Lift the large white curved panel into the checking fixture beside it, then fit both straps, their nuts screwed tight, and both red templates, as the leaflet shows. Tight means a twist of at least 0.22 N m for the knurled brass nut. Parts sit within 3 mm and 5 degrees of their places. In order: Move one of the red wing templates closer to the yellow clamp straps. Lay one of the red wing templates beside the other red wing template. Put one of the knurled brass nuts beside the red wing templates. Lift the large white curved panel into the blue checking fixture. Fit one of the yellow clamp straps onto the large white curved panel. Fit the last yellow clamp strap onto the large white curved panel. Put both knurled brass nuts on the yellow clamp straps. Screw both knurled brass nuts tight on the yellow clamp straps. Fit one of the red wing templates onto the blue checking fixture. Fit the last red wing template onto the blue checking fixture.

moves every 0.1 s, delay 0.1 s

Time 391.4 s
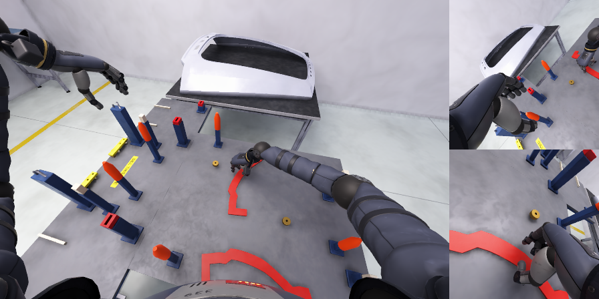C550 R518676359510599493416513552031t516519607i515587628m506543574r490540566l479539559e583599295 L420563353505600507442508419062t515491625i521414626m504415625r488414622l472412609e379575283 E500550

Rt500497500
Ri500496489
Ri500492485
Ri501490483
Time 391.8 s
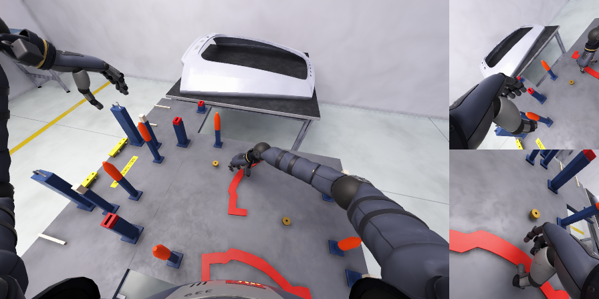C550 R518676359510599493416512552032t516517607i516583617m506544574r490540566l479539560e583599295 L420563353505600507442509419062t515491625i521414626m504415625r488414622l472412609e379575283 E500550

Rt500508498i500492502m500500499r500500499l500500499
R500501500t499500500i499502503m499500500r499500500l501500500
R500510500t500502500i500498498m500499500
R499519500t501506499i502490490m500500498r500500498l500500498
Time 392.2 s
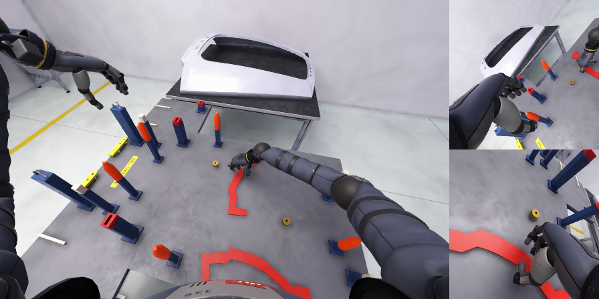C550 R518678359510599493416512552027t516519607i515578614m506544574r490540566l479539559e582600295 L420563353505600507442509419062t515491625i521414626m504415625r488414622l472412609e379575283 E500550

R500520500t501514496i503483489m501500497r500500497l500500497
R500516500t500497500i499505500m500500501r500500501l500500501
R501514499t499491502i498509501m500500502r500500502l500500502
R500511500t499489502i498510501
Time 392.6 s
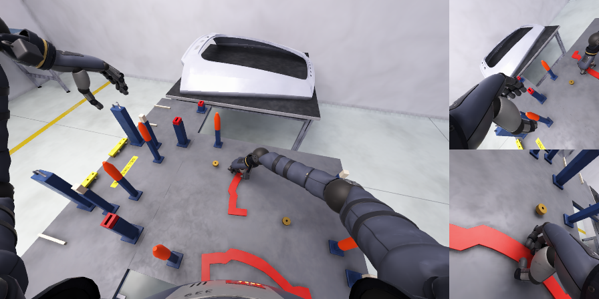C550 R518685359510599493416512552022t516522606i516574608m506543574r490540566l479539559e578603294 L420563353505600507442509419062t515491625i521414626m504415625r488414622l472412609e379575283 E500550

R500507500i500504499
Rt501503501i501495500
Rt501503500i500495500
Ri500495500
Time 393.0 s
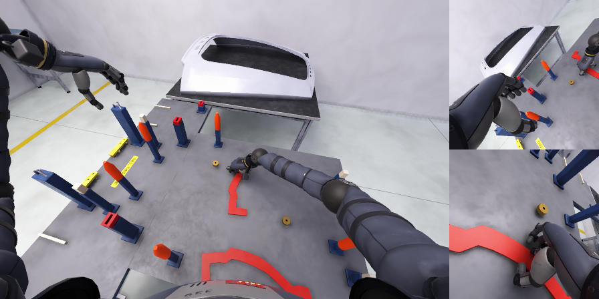C550 R518685360511599494416512552024t516520606i517573608m506544574r490540566l478539560e578603295 L420563353505600507442509419062t515491625i521414626m504415625r488414622l472412609e379575283 E500550

Rt501503501i501495500
Ri501495500
R501507499t500503501i500495500
Rt500498501i501495500
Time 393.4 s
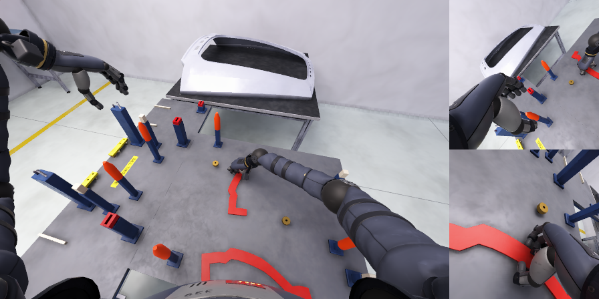C550 R518686360511599494416512553019t517522605i517568608m506544574r490540566l478539560e578603295 L420563353505600507442509419062t515491625i521414626m504415625r488414622l472412609e379575283 E500550

Rt500503500i500496498
Rt501511498i502489495m500500497r500500498l501500498
Rt502519495i503483490r500500497
Rt502518496i504482490m500500497l501501497
Rt502515497i503483491m500500497r500500497
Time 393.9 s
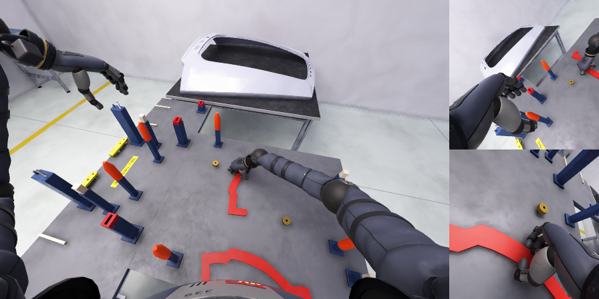C550 R518686360510599494416512552003t517533601i519559604m506543571r490540564l479539558e577603294 L420563353505600507442509419062t515491625i521414626m504415625r488414622l472412609e379575283 E500550

Rt502510499i502489496m500500497r500500497l501500498
Rt502509499i500492500m500500497r500500497l500500498
Rt502510497i501490497m500500497r500500497l500500498
Rt502512495i502488495m500500497l500500498
